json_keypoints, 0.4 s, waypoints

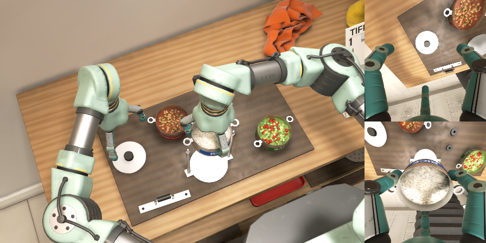R 440 101 236, 0 0 -100, -49 -87 -1, 94, tips 0 -56 147, 48 27 147, -47 27 146. L 561 313 198, 0 0 -100, 9 -100 0, 129, tips 0 73 147, 63 -36 147, -63 -36 147. Base. Camera 61 313 1205, 41 -15 -90, -39 -92 -3
{"right": {"points": [439.1, 100.5, 356.1, 467.9, 150.7, 236.4, 411.5, 51.4, 235.7], "thumb": [0.0, -56.2, 146.7], "index": [47.8, 27.3, 146.6], "middle": [-47.0, 27.0, 146.4]}, "left": {"points": [560.2, 313.4, 317.6, 567.6, 239.1, 197.6, 553.7, 387.6, 197.6], "thumb": [0.0, 72.9, 146.8], "index": [62.8, -36.0, 147.1], "middle": [-62.8, -36.1, 147.1]}, "base": [0.0, 0.0, 0.000]}

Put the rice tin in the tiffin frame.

{"right": {"points": [438.7, 100.3, 300.8, 463.8, 144.1, 181.1, 414.7, 57.5, 180.5], "thumb": [0.0, -47.1, 146.5], "index": [34.8, 20.4, 145.8], "middle": [-33.3, 19.0, 145.5]}, "left": {"points": [559.8, 314.0, 317.6, 567.3, 239.7, 197.7, 553.4, 388.1, 197.5], "thumb": [0.0, 72.5, 146.7], "index": [63.1, -36.2, 147.0], "middle": [-63.1, -36.2, 147.0]}, "base": [0.0, -0.1, 0.000]}
